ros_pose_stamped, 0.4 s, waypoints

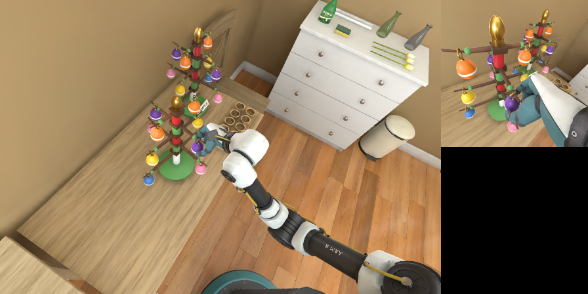R 576 -337 264, 39 31 -87, 60 -80 -1, 22, tips 16 20 124, 15 72 126, 7 43 68, -10 41 61, -21 40 55. Base. Camera 411 20 904, 14 -52 -84, -86 -49 16
pose: {position: {x: 0.5756, y: -0.3368, z: 0.2643}, orientation: {x: -0.917, y: -0.306, z: -0.241, w: 0.086}}
gripper: {position: 0.0222}
thumb: {thumb_x: 0.0156, thumb_y: 0.0204, thumb_z: 0.1245}
index: {index_x: 0.0147, index_y: 0.0720, index_z: 0.1256}
middle: {middle_x: 0.0068, middle_y: 0.0434, middle_z: 0.0680}
ring: {ring_x: -0.0103, ring_y: 0.0414, ring_z: 0.0608}
little: {little_x: -0.0211, little_y: 0.0405, little_z: 0.0553}
base: {forward: 0.0000, left: 0.0000, turn_left: 0.000}

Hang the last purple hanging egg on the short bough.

pose: {position: {x: 0.5551, y: -0.3529, z: 0.2730}, orientation: {x: -0.917, y: -0.305, z: -0.241, w: 0.085}}
gripper: {position: 0.0345}
thumb: {thumb_x: 0.0156, thumb_y: 0.0124, thumb_z: 0.1245}
index: {index_x: 0.0147, index_y: 0.0811, index_z: 0.1256}
middle: {middle_x: 0.0067, middle_y: 0.0433, middle_z: 0.0727}
ring: {ring_x: -0.0103, ring_y: 0.0404, ring_z: 0.0638}
little: {little_x: -0.0212, little_y: 0.0395, little_z: 0.0578}
base: {forward: 0.0001, left: 0.0002, turn_left: 0.000}
